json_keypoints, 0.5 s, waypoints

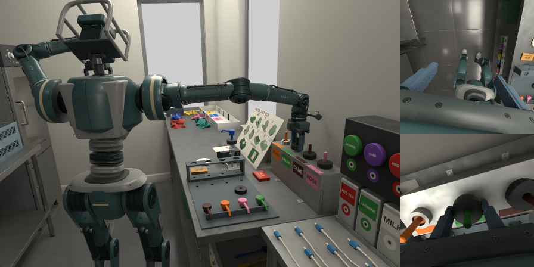R 181 -804 190, 0 0 -100, -98 -22 0, 52. L 322 144 487, 0 0 -100, 0 -100 0, 110. Base. Camera -968 -473 595, 96 9 -28, 8 -100 -5
{"right": {"points": [180.8, -804.4, 309.7, 216.2, -796.5, 189.8, 146.1, -812.4, 189.6]}, "left": {"points": [321.9, 143.7, 607.4, 321.8, 78.7, 487.4, 321.9, 208.7, 487.5]}, "base": [0.0, 0.0, 0.000]}

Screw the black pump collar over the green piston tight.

{"right": {"points": [182.1, -803.0, 309.6, 204.4, -828.4, 189.4, 158.9, -776.8, 189.8]}, "left": {"points": [321.9, 144.1, 607.4, 321.9, 79.1, 487.4, 321.9, 209.1, 487.4]}}
